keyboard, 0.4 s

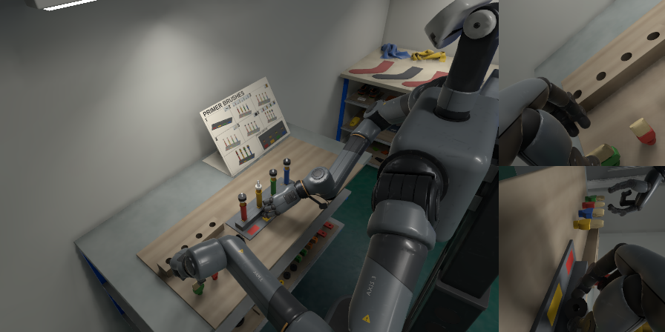R 16 828 777, -62 67 41, -65 -16 -74, 9, tips 14 28 123, 25 62 125, 6 44 66, -13 41 58. L -199 781 495, 0 100 1, 75 1 -66, 34, tips 17 -22 123, 26 -72 125, 6 -72 124, -13 -41 66. Camera 875, -4 63 78, 100 6 0

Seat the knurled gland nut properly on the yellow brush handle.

R> d7 r24 s6 k1 e1 x9 thumb 0 -15 6 index 1 13 8 middle 0 1 -1 ring 0 0 -1 L> x1
